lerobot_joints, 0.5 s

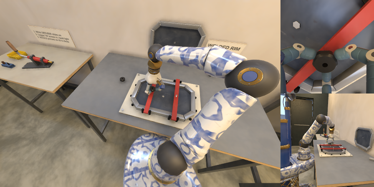R joints -105 -36 -88 113 -38 73 -42, 432 -40 56, 0 0 -100, 30 95 0, 34, tips 0 -29 132, 21 10 133, -21 10 132. Torso joints 392. Base. Camera 15 134 561, 62 -15 -77, -24 -97 0
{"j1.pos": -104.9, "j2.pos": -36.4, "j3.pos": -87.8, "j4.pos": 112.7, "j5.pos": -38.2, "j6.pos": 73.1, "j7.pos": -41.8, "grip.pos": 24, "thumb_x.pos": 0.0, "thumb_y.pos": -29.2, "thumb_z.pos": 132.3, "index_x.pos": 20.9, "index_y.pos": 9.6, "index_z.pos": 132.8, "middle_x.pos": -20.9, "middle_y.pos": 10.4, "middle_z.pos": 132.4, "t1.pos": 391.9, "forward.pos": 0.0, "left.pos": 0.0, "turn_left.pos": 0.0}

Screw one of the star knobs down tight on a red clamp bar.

{"j1.pos": -107.3, "j2.pos": -21.3, "j3.pos": -101.2, "j4.pos": 112.3, "j5.pos": -23.3, "j6.pos": 65.1, "j7.pos": 6.8, "grip.pos": 14, "thumb_x.pos": 0.0, "thumb_y.pos": -21.4, "thumb_z.pos": 128.7, "index_x.pos": 13.8, "index_y.pos": 3.2, "index_z.pos": 128.5, "middle_x.pos": -13.0, "middle_y.pos": 3.3, "middle_z.pos": 127.3, "t1.pos": 391.8, "forward.pos": 0.0, "left.pos": -0.2, "turn_left.pos": 0.0}
